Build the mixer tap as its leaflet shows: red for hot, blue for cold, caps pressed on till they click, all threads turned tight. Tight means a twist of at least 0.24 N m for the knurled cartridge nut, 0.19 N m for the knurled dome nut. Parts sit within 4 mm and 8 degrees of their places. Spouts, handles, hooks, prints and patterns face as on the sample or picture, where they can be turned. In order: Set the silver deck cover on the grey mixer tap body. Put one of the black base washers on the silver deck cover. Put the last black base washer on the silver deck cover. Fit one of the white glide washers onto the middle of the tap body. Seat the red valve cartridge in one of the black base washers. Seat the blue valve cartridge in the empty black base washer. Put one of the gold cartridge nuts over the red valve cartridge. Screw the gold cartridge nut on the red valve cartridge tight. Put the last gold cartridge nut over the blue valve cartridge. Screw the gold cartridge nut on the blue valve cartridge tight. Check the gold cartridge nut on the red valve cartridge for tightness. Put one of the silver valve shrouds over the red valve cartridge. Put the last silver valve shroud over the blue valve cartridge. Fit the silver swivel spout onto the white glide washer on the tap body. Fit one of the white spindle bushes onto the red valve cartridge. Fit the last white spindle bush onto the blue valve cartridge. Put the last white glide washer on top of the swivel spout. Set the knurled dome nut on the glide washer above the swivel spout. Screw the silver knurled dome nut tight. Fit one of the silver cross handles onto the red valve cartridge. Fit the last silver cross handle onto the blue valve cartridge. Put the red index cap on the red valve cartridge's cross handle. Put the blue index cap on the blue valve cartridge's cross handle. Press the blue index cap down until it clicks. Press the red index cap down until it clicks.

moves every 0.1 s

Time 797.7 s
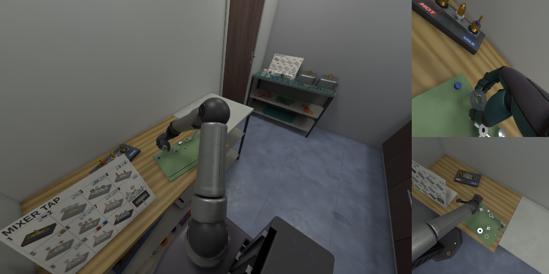C543 R433668405498600501409498541036t515519624i524570626m506571625r490541558l479540553e507562345

R501494499
Rr499501498l500501498
hold
hold
R491486496
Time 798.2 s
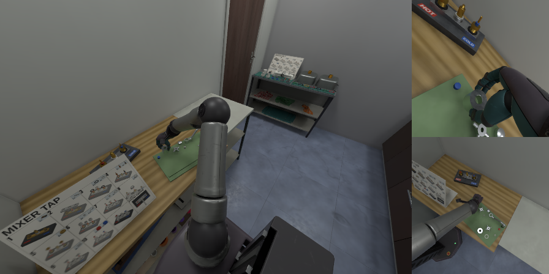C543 R433667405498600501409498541036t515519624i524570626m506571625r490542556l478541551e507561345

R481474492
R464465487500500500500
R452466482
R443470478
R438475476
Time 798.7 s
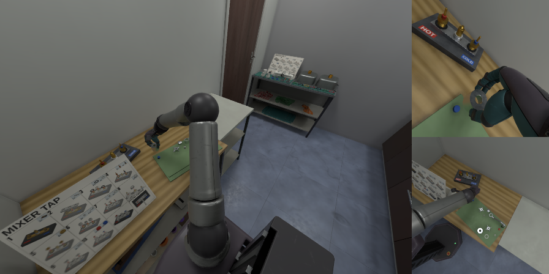C543 R420657401498600500409498541036t515519624i524570626m506571625r490542556l478541551e500556340

R436478476499500500500
R435481475
R435484475
R434486475
R434488475
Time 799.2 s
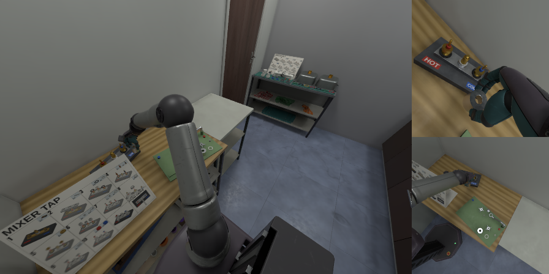C543 R398651393499600499409499541036t515519624i524570626m506571625r490542556l478541551e482555334

R434489475
R434491475
R434492475
R434495475t500513498m500494499r500501500l500501500
R434497475
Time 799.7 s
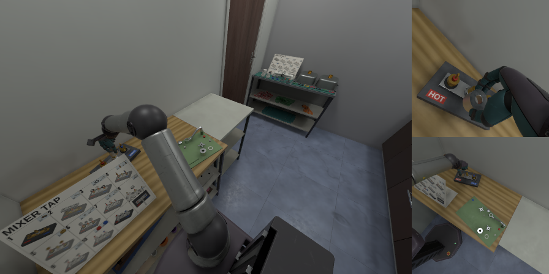C543 R369648383499600499409499541036t515519624i524570626m506571626r490542556l478542551e464559328

R440503477
R448507480500500501500
R465508486
hold
hold
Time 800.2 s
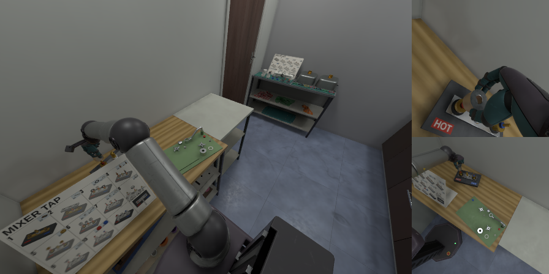C543 R352650376498600499409499541036t515520624i524571626m506571626r490543556l478542551e451567325

hold
hold
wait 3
R502499501
hold
hold
